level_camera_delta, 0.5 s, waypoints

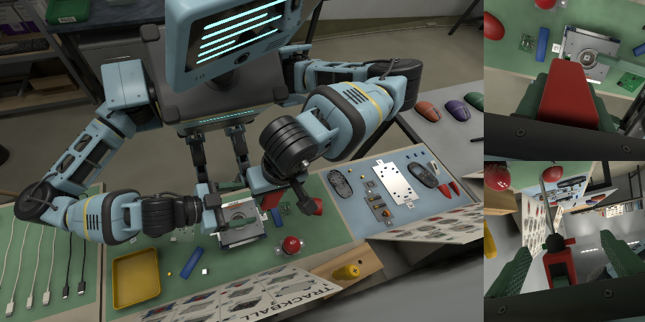R 22 550 215, 91 31 27, -28 0 96, 86. L 77 497 213, -1 100 2, -96 -1 -29, 42. Base. Camera 727, 2 85 52, 100 -3 0

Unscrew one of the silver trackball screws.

R495497498502500492500 L481502508501501501487 B500500500
